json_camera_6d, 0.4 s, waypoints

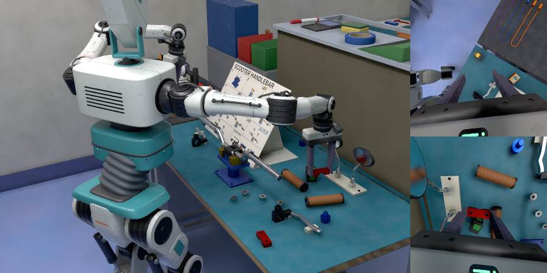R 413 122 1762, 5 91 42, -96 16 -23, 65. L -154 -214 2161, -17 84 51, 45 -39 80, 81. Base. Camera 930, -5 -91 -41
{"right": {"position": [0.413, 0.122, 1.762], "rotation": [0.271, 0.388, -0.881, -0.961, 0.159, -0.225], "gripper": 0.065}, "left": {"position": [-0.154, -0.214, 2.161], "rotation": [-0.876, -0.368, 0.311, 0.449, -0.391, 0.803], "gripper": 0.081}, "base": [0.000, 0.000, 0.000]}

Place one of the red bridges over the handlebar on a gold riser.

{"right": {"position": [0.295, 0.031, 1.790], "rotation": [0.361, 0.371, -0.856, -0.931, 0.189, -0.311], "gripper": 0.055}, "left": {"position": [-0.154, -0.214, 2.162], "rotation": [-0.876, -0.368, 0.311, 0.449, -0.391, 0.803], "gripper": 0.081}, "base": [0.000, 0.000, 0.000]}
